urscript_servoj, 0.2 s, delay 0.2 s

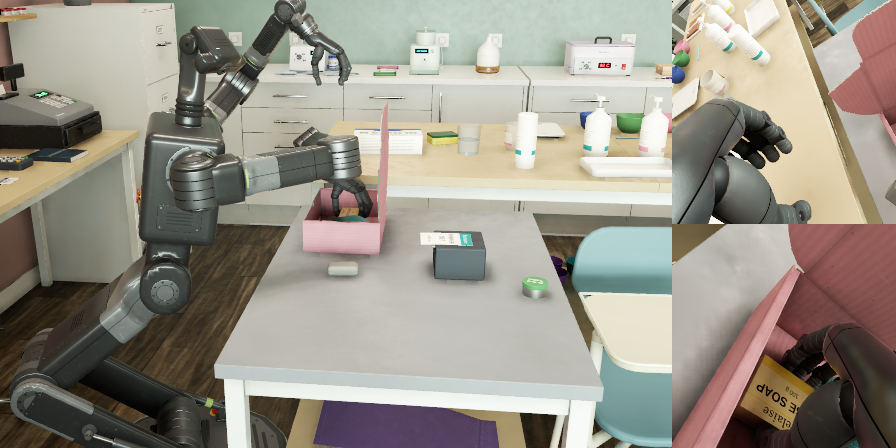R joints 103 -11 -96 85 61 -99 114, 466 142 26, 0 0 -100, 94 -33 0, 48, tips 15 15 124, 21 78 125, 4 78 125, -13 78 122, -27 77 109. L joints 130 60 -67 97 94 -105 31, 446 310 363, 0 0 -100, -99 17 0, 45, tips 15 -17 124, 21 -77 125, 4 -77 125, -12 -77 122, -27 -79 109. Torso joints 186. Base. Camera 35 -1712 651, 20 93 -32, 98 -21 -1
servoj([1.7953, -0.1933, -1.6801, 1.4914, 1.0608, -1.7333, 1.9968]) # right
rq_move(128) # right
set_thumb([0.015, 0.015, 0.124]) # right
set_index([0.021, 0.078, 0.125]) # right
set_middle([0.004, 0.078, 0.125]) # right
set_ring([-0.013, 0.078, 0.122]) # right
set_little([-0.027, 0.077, 0.109]) # right
servoj([2.2716, 1.0389, -1.1646, 1.6963, 1.6424, -1.8308, 0.5326]) # left
rq_move(134) # left
set_thumb([0.015, -0.017, 0.124]) # left
set_index([0.021, -0.077, 0.125]) # left
set_middle([0.004, -0.077, 0.125]) # left
set_ring([-0.012, -0.077, 0.122]) # left
set_little([-0.027, -0.079, 0.109]) # left
set_torso([0.186])
set_base([0.000, 0.000, 0.0000])

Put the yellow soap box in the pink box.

servoj([1.7932, -0.1867, -1.6818, 1.4993, 1.0588, -1.7324, 1.9993]) # right
rq_move(122) # right
set_thumb([0.016, 0.014, 0.124]) # right
set_index([0.021, 0.080, 0.125]) # right
set_middle([0.004, 0.080, 0.125]) # right
set_ring([-0.013, 0.079, 0.122]) # right
set_little([-0.027, 0.078, 0.109]) # right
rq_move(135) # left
set_thumb([0.015, -0.016, 0.124]) # left
set_index([0.021, -0.078, 0.125]) # left
set_little([-0.028, -0.079, 0.110]) # left
set_base([0.000, 0.000, 0.0002])
